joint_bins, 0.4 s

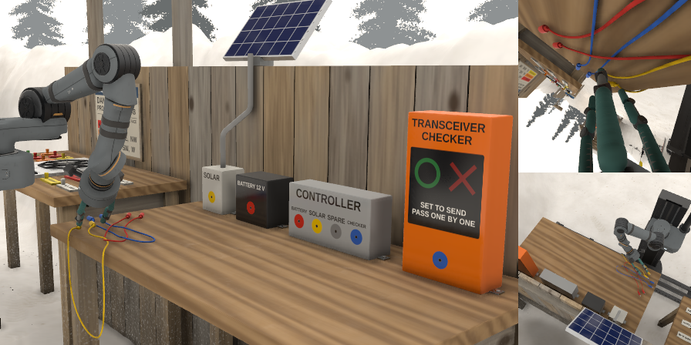R joints -3 76 61 139 31 42 -118, 335 20 47, 18 76 -62, -14 -60 -78, 60. Torso joints 793. Base. Camera -397 -1595 452, 63 76 -16, 77 -64 0

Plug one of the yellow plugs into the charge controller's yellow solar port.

124 129 130 126 132 128 126 67 128 128 128 128
